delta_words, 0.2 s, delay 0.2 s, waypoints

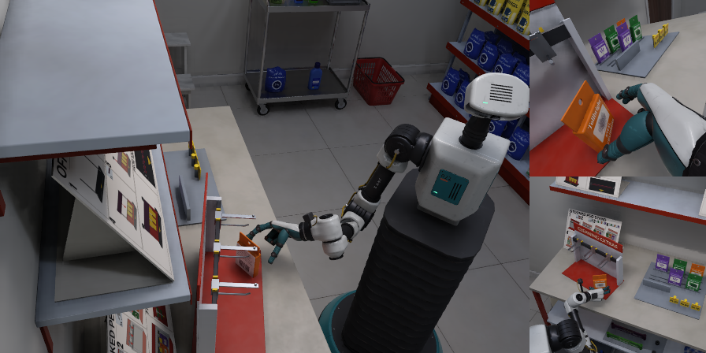R 100 1149 1012, -67 57 -48, -59 -1 81, 96, tips 15 -9 124, 24 103 125, 6 103 126, -10 40 66, -21 39 59. Base. Camera 1226, 6 65 76, 100 -10 0

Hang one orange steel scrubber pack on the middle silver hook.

R left 4 down 11 away 8 tipaway 1 ccw 5 tipright 1 close 1t500500500i500500500m500501500r500500500l501500500 B500500500
